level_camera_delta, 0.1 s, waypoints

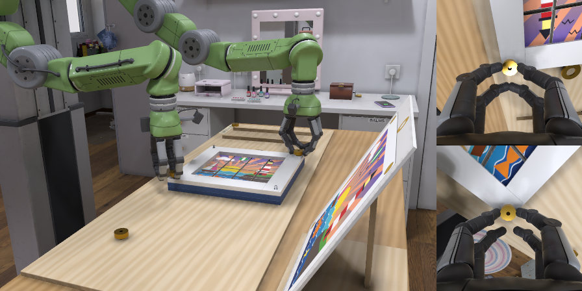R -128 343 937, 0 100 0, 34 0 -94, 22, tips 18 -20 147, 18 18 146, -18 14 146, -18 -13 146. L 212 344 1095, 0 100 0, -86 0 51, 20, tips 18 18 146, 18 -18 146, -18 -5 141, -18 5 141. Base. Camera 400, -1 29 96, 100 3 0

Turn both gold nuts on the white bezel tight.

R500500501500511500483t500519492i500476489m500480490r500520489 L502500499500511500486t500477489i500533483m500520488r500481490 B500500500
